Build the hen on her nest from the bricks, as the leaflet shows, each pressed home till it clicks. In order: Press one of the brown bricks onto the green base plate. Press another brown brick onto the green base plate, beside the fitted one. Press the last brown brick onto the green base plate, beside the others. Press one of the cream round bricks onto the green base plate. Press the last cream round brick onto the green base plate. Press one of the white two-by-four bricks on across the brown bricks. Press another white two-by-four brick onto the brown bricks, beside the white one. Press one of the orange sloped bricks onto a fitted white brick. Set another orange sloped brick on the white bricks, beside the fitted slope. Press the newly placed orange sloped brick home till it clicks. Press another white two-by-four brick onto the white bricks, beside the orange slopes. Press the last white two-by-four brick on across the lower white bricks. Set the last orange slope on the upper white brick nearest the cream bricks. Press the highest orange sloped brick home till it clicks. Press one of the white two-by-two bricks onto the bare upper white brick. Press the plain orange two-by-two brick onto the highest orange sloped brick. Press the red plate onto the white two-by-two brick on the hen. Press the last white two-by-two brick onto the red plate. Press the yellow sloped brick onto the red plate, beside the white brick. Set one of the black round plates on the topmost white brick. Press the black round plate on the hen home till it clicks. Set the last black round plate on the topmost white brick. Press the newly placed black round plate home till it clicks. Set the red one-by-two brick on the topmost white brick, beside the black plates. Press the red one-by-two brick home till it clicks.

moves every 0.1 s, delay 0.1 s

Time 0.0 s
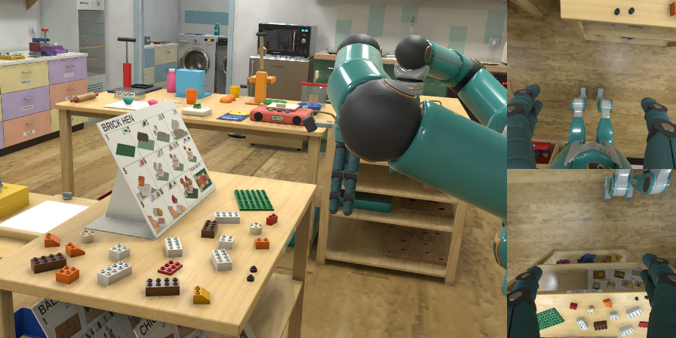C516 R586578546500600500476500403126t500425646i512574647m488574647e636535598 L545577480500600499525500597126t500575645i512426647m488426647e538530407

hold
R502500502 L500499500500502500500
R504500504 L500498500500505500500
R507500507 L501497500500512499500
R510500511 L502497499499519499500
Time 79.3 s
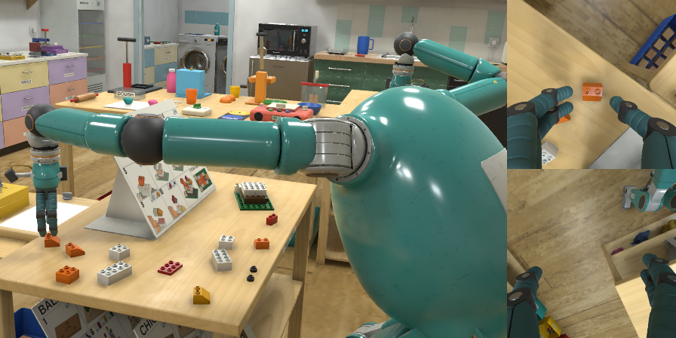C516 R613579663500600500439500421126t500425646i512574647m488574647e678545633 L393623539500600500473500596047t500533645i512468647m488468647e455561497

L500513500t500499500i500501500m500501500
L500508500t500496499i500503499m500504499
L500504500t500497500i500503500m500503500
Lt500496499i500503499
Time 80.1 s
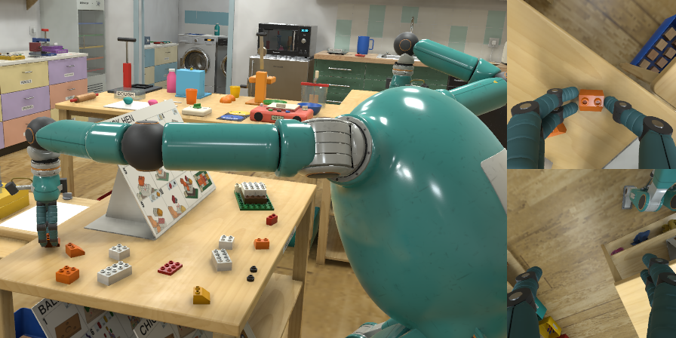C516 R613579663500600500439500421126t500425646i512574647m488574647e678545633 L393629539500600500473500596032t500524645i512475646m488475646e455564498

Li500504501
Lt500501500i500504500m500501500
Lt500498499i500502499m500503499
Lt500493498i500504498m500506498
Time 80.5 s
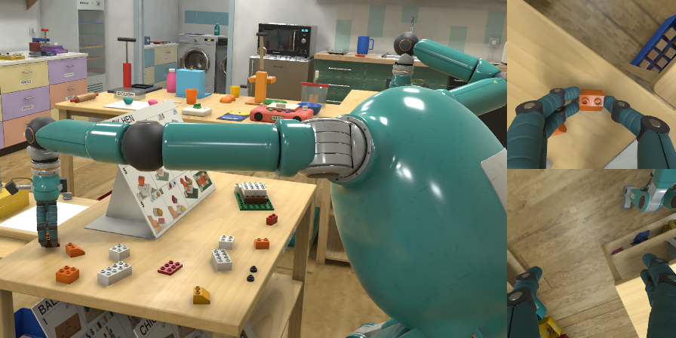C516 R613579663500600500439500421126t500425646i512574647m488574647e678545633 L393629539500600500473500596029t500524645i512478647m488477647e455564498

Lt500488497i500506498m500508498
hold
Lt500489497i500508498m500509498
hold
hold
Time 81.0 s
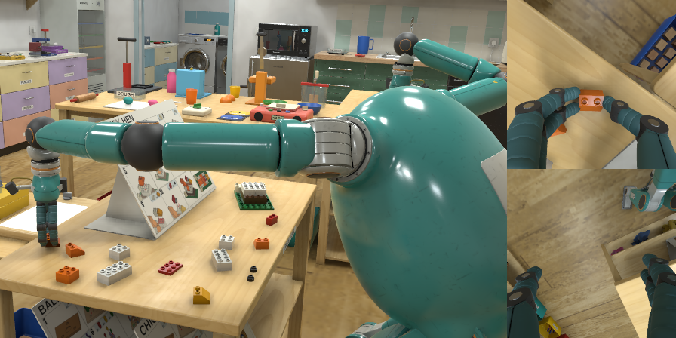C516 R613579663500600500439500421126t500425646i512574647m488574647e678545633 L393629539500600500473500596026t500522645i512478646m488478647e455564498

L504489499
L511478497
L525475492e505479464
L538479487
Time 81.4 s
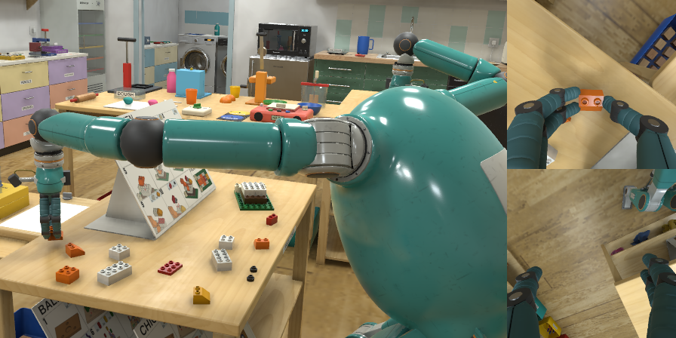C516 R613579663500600500439500421126t500425646i512574647m488574647e678545633 L397623539500600500473500596026t500522645i512478646m488478647e455561494

L548482484
L555485485501501500500
L560489486500502499500
L563491488500502499500
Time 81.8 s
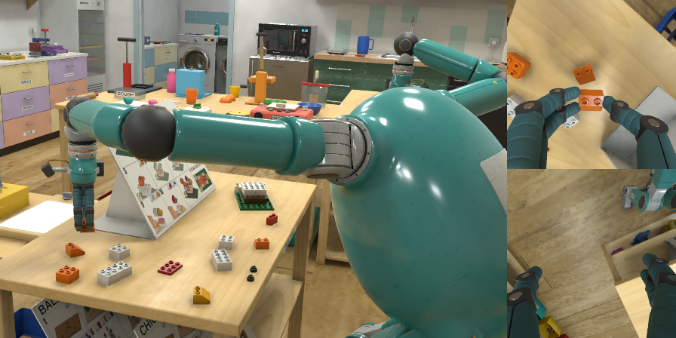C516 R613579663500600500439500421126t500425646i512574647m488574647e677545633 L419616532499600500474499597026t500522645i512478646m488478647e461552474

L563493494500502499500
L563495499
L562496507500502499500
L562497514
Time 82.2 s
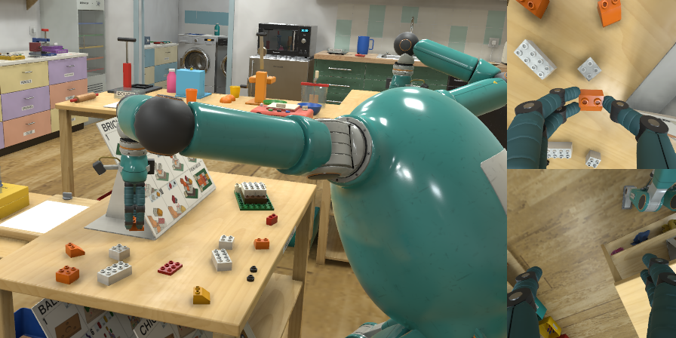C516 R613579663500600500439500421126t500425646i512574647m488574647e677545633 L446613531499600500476500597026t500522645i512478646m488478647e469546461

L560497524500502499500e492499512
L556498533500502498500
L549499541500502498500
L544500546500502499500
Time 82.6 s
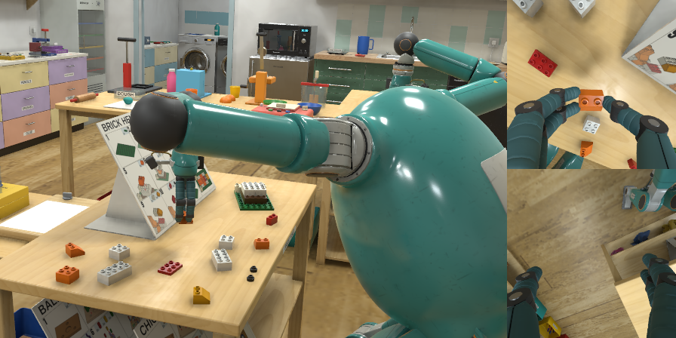C516 R614579663500600500439500421126t500425646i512574647m488574647e678545633 L471612543500600500479500598026t500522645i512478646m488478647e466546466

L539500550
L536500553501502499500e485511569
L532500555e493508571
L530500557500502500500e499508572
